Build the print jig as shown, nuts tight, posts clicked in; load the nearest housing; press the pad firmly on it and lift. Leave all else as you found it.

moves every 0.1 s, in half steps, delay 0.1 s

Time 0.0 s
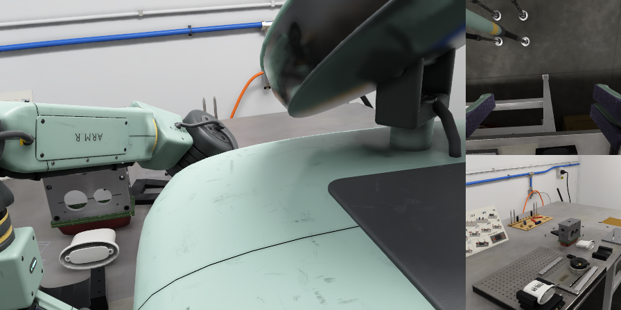C521 R438585326500600500401500484120e481555399

hold
R500494500
R500482500e500482500
R500472500e500470500
R500470500e499468501
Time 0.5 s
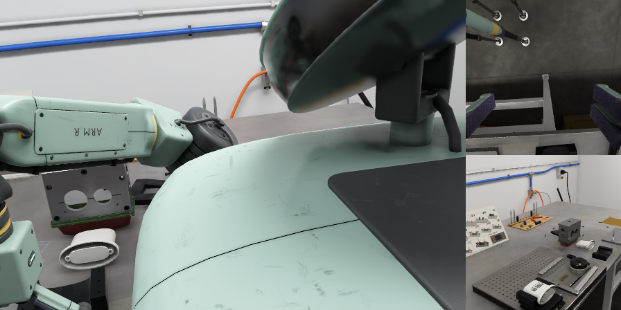C521 R438582326500600500401500484120e481554399

R500486500e499484501
hold
hold
hold
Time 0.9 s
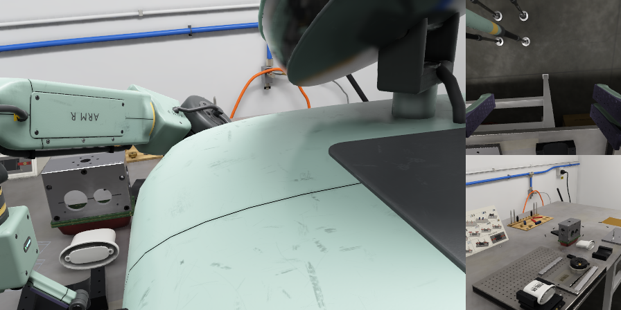C521 R438580326500600500401500484120e481549400

hold
R511504552490522501500
R521510605480544502500
R526518632476552503500
R527522629476552503500
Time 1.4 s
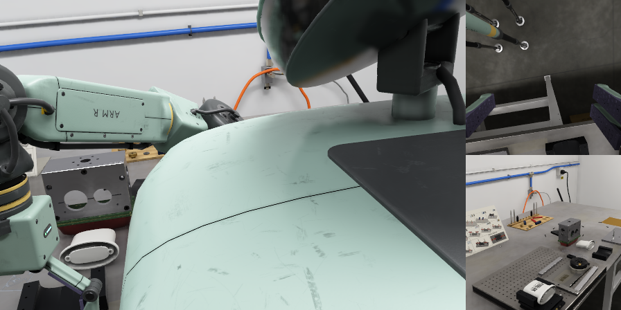C521 R440580337499600493400499500120e490554408

R524524626477554502500
R525524630477554504500e646552541
R524524629480552507500e649542523
R524524632481554512500
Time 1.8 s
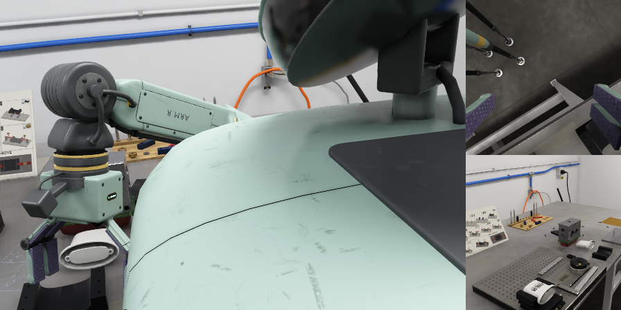C521 R446585363490597478407499537120e518569422

R523522627484554515500
R522522630484552515500
R524520632484550515500
R523518619487542512500
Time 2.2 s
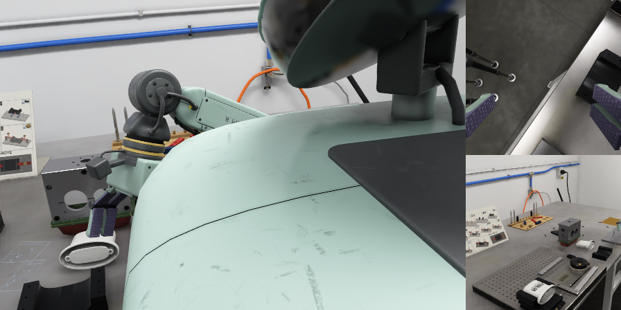C521 R451590391471591472429499570120e544581423

R515512580494528508500
hold
hold
hold
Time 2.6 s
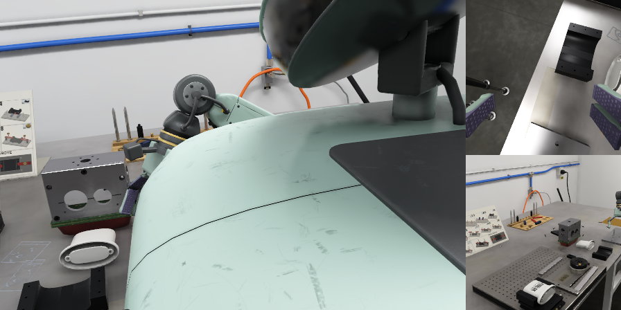C521 R454593408459587473445500583120e554589421

R500500500
hold
B502499500
B506495501
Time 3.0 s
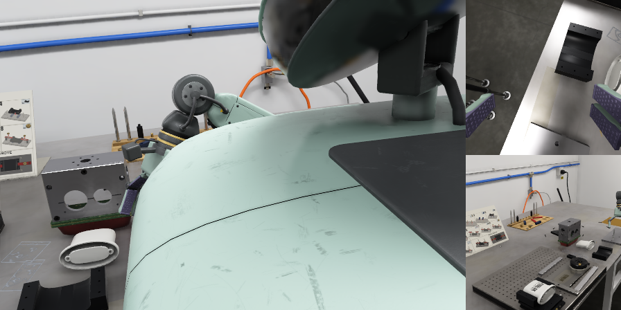C521 R454593407460588473444499583120e554589421

B513490502
B520485502
B527479503
B533475504
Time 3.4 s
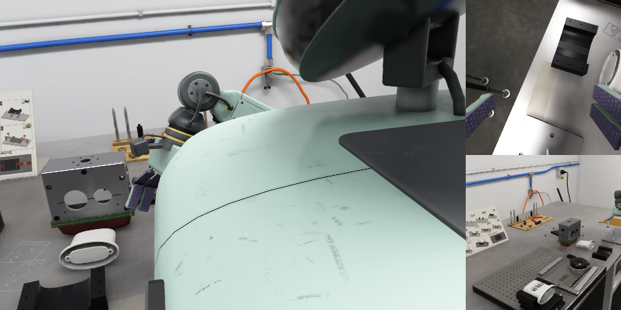C521 R457593414460588474444499583120e556588426

B538471504
B543467505
B549463505
B552461506
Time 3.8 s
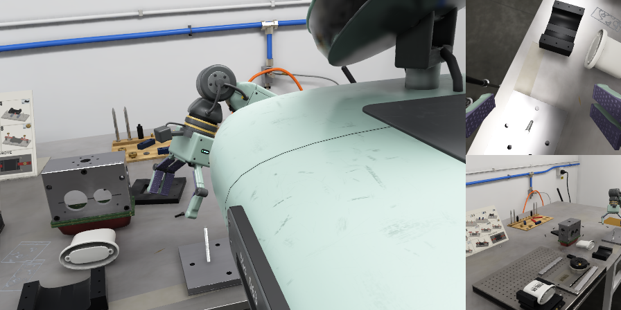C521 R465593431460588473443499582120e564588444

B555459506
B556457507
B557456506
B558456507
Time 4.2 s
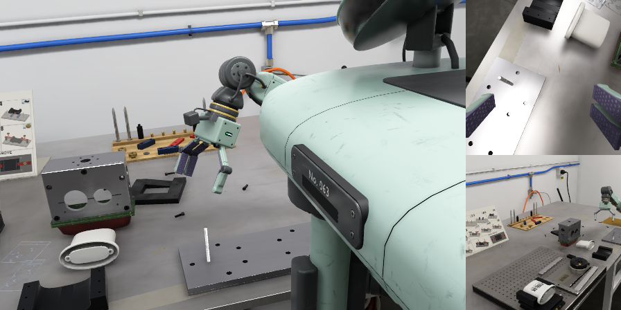C521 R476593456461588472441499581120e574589470

B558456507
B556458506
B555458506
B552461506
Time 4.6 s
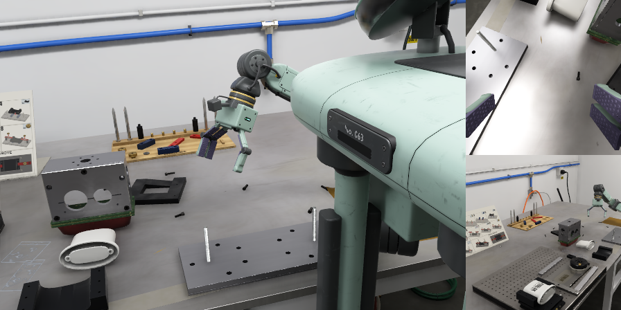C521 R487593481461588471440499580120e585589497

B548464506
B543468505
B538471504
B532475503
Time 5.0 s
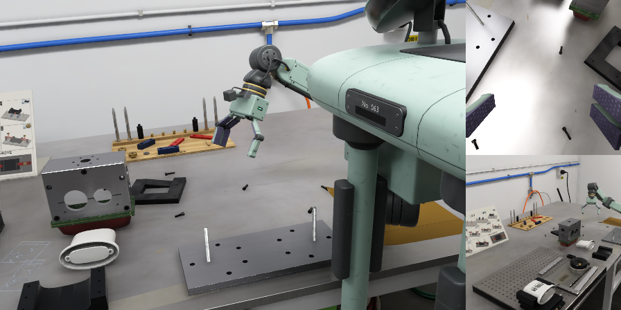C521 R495593502462588471438499579120e593589520

B526480503
R499500499500500500500 B519485502
R499500499 B512491501
hold
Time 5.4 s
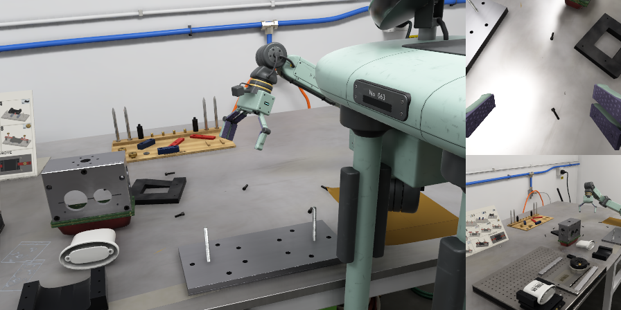C521 R499593513462587470438500578120e598589534

hold
hold
R477494537498528504500
R455486575497554508500
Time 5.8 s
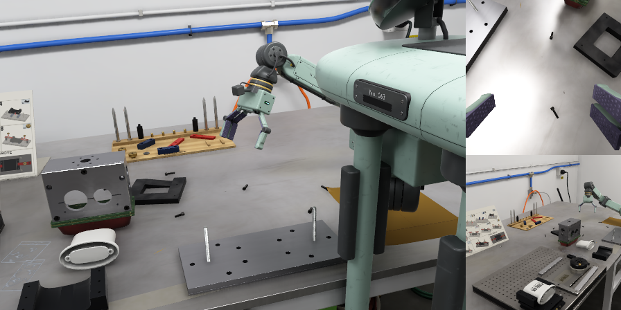C521 R499592514461587471439500579120e598589535

R447472590497566508500
R447458588498568510500
R447452588499570511500
R445452589501570513500
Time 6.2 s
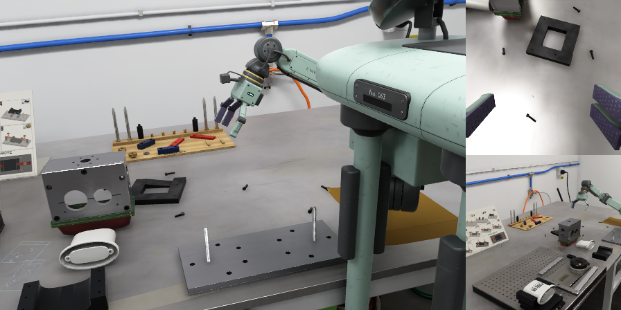C521 R488586532447584491481499598120e599582534

R445454589501570513500
R448456586501568510500
R447452590504570510500
R447454590506570510500e438448491
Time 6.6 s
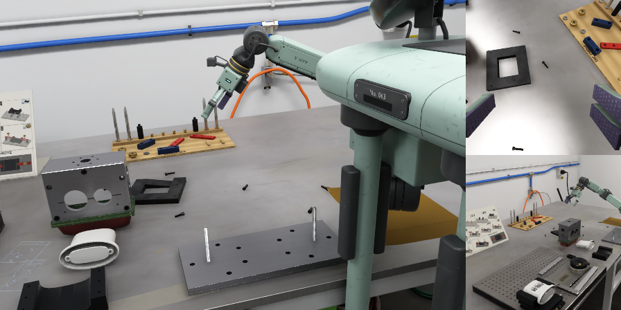C521 R477577550443580518530500595120e594569532

R448456589509570510500e416478502
R447456590509570508500e393498507
R448458589509568508500e383496498
R448458589509570508500e372492486
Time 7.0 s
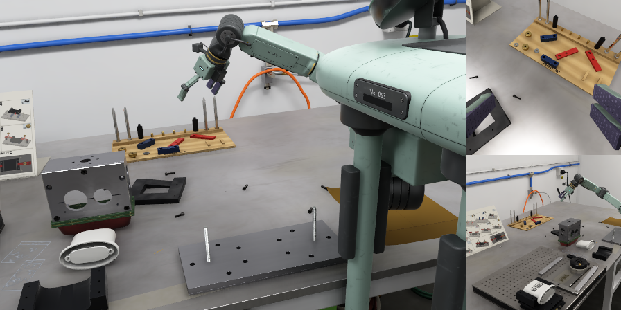C521 R466568569455576547571499570120e577562531

R448462589509566508500e367482471
R450466582509556508500e373476460
R469478555507536505500
R489490521
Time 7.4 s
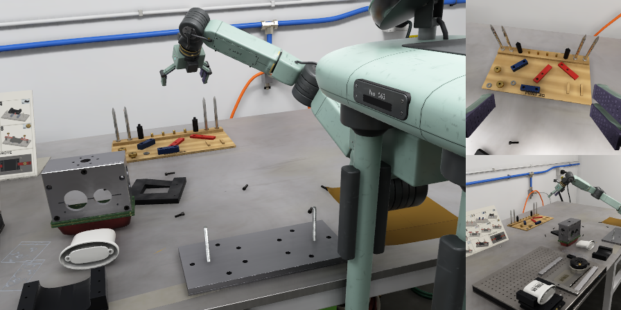C521 R456560586476572565594500534120e550559526

R501496504504504502500
hold
hold
hold
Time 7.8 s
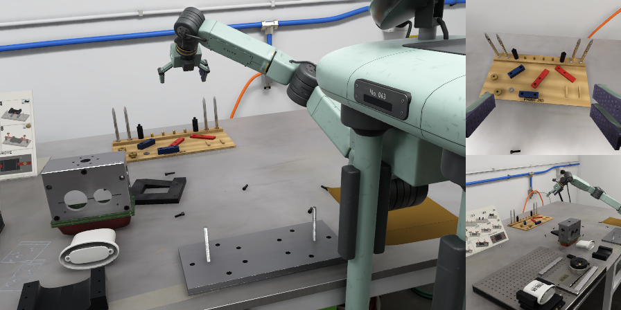C521 R456560588478571567595500531120e546558524

hold
hold
hold
R501500501
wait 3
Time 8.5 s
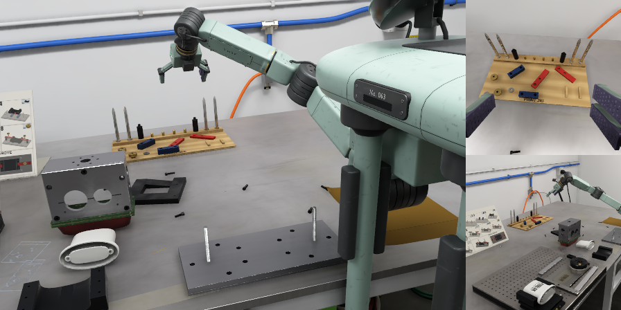C521 R456560588478571567595500531120e546558524

R517520534496502496460
R536542564491504492460
R540572572488506492460
R531592556488504492464
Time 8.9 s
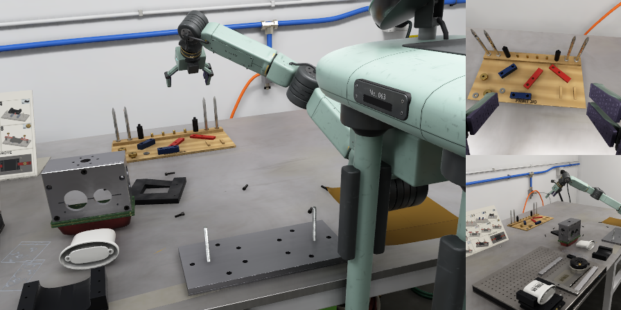C521 R460565596481574564595498530110e546560525

R526602547489504491500
R528602550489506491500
R530598551489506494500
R532600554488504492500
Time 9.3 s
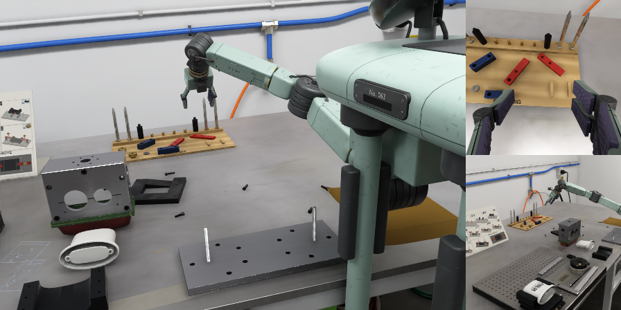C521 R466586607488580558596495526078e547568529

R532596554488504492500
R531594556491504492500
R528584550492504494500
R526574544
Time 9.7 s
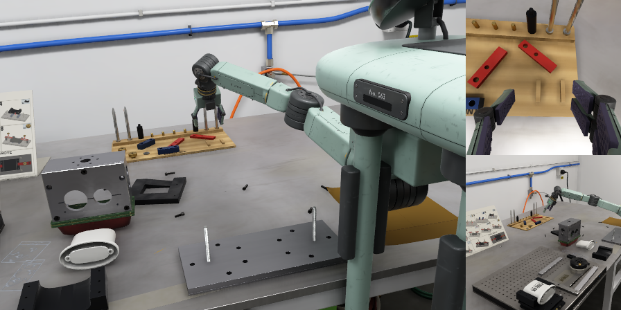C521 R473606618494585552597492524078e544577530

R514542525499502499500
R505514509
hold
hold
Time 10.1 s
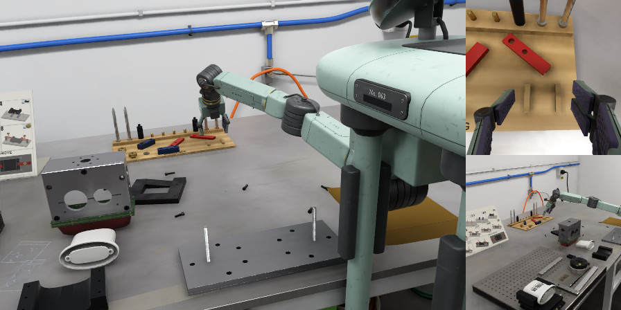C521 R475614622496586550597491523078e541581530

R500516503
R501532504
R501542504
R500538503
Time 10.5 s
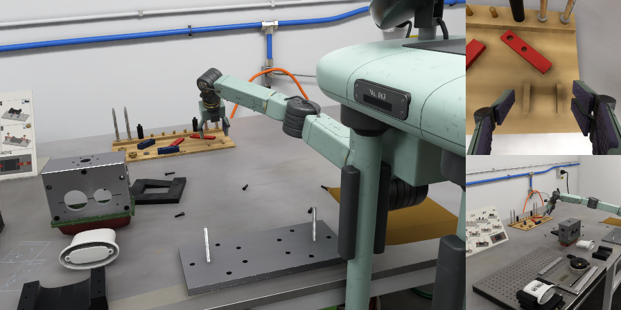C521 R475618623496586550597491523078e542583531

R500524500
R500510500
hold
hold
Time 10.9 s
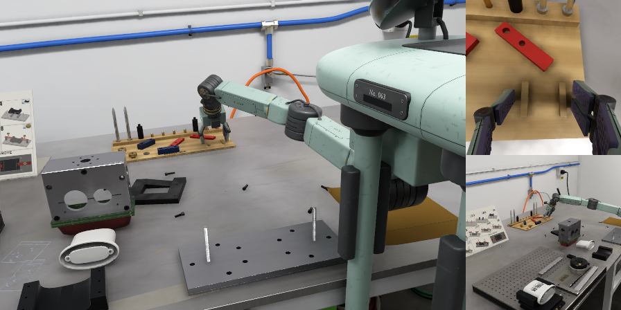C521 R475622623496586551597491523078e544586532

hold
R500500500500498500467
hold
hold
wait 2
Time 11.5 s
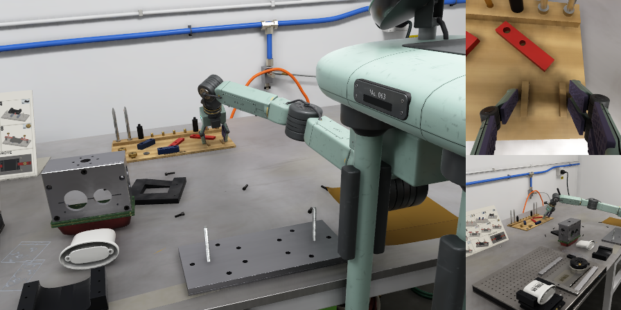C521 R476622623496586551597491524066e544586532

hold
hold
hold
hold
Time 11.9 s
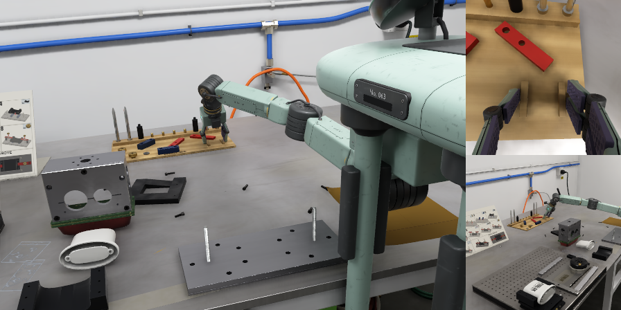C521 R476622623496586551597491524064e544586532

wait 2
Re501486499
Re500472497
Re499468496
Re497468494
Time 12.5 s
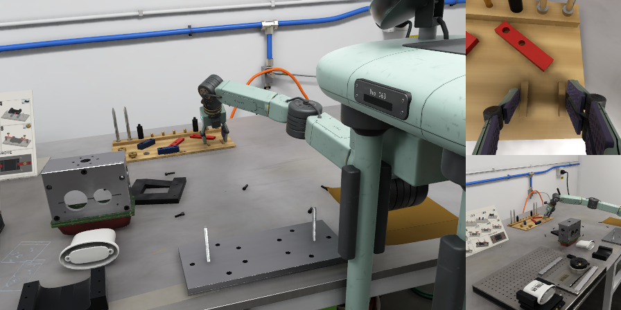C521 R476622623496586551597491524064e544583532

Re496468493
Re495470491
R496502498e491472490
Re489472488
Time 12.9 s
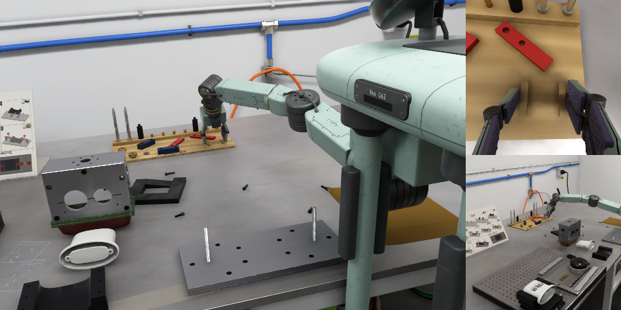C521 R476622623495586550597491524064e544577530

Re487474488
Re485476486
Re482478486
Re481480485
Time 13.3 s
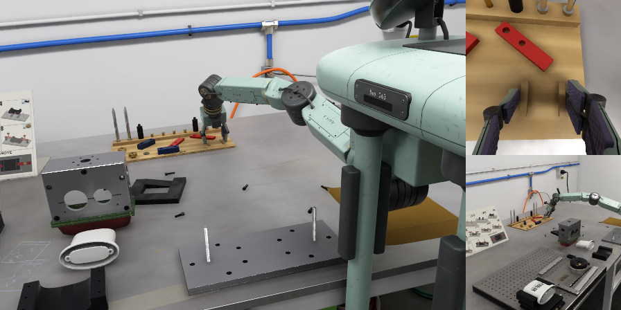C521 R476622623495586550597491524064e542571528

Re481482485
Re480484486
hold
hold
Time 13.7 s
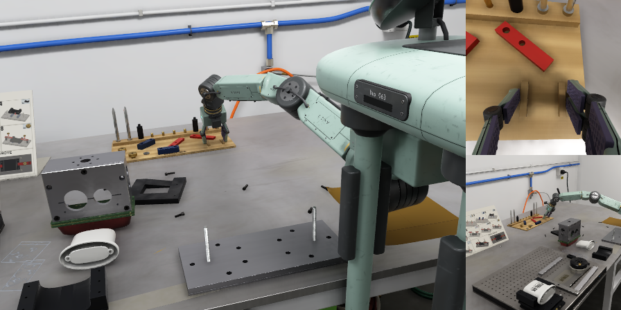C521 R476622623495586550597492524064e539567525

hold
R504500496
R515500492
R528500489
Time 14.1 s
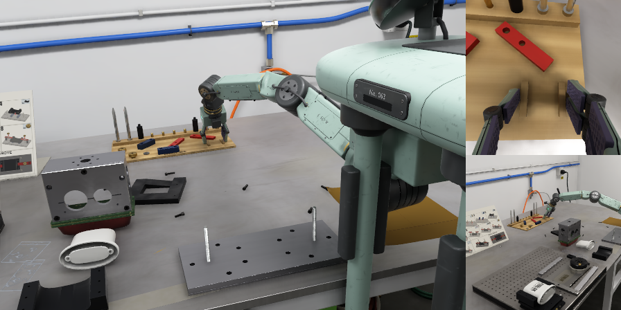C521 R476622623495586551597491524064e539566525

R540502485e551470509
R550500487e563472511
R559500485e567468510
R563500484e568470507
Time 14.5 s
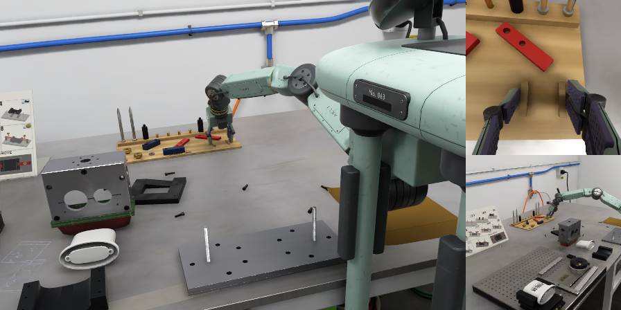C521 R482622620495586551597492524064e548559525

R562500482e569476505
R562500482e566478502
R560500484e562482501
R562500482e565488501
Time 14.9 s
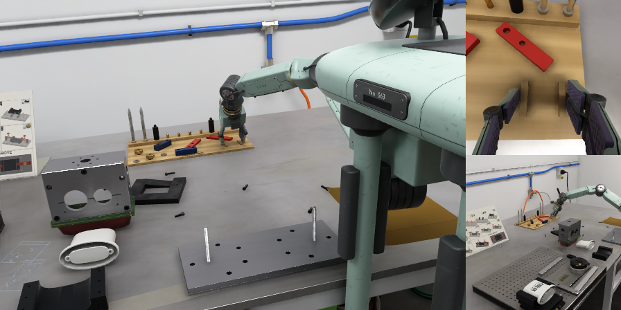C521 R494622617494586551597492524064e562553526

R563500484e568494501
R563500484e568498501
R560500484e564498499
R560500484e561498496
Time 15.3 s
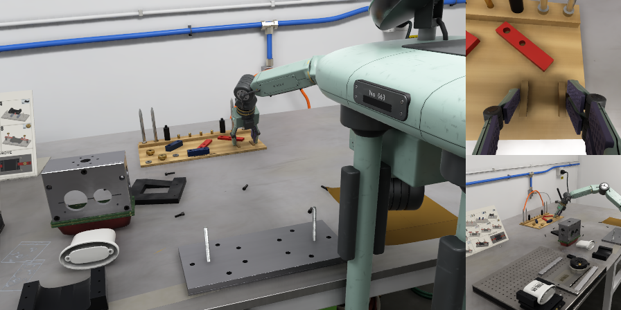C521 R505622613494586551597492525064e575551526

R560500484e558498493
R563500484e560500492
R563500484e560502492
R562500485e561508494
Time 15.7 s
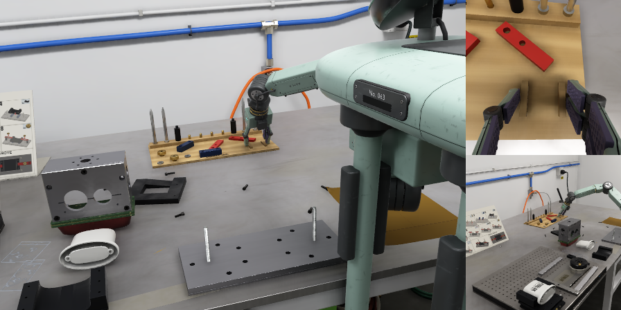C521 R516622609494586551597492525064e588551524

R560500484e561514494
R560500484e561518491
R563500484e563520489
R563500484e562522488
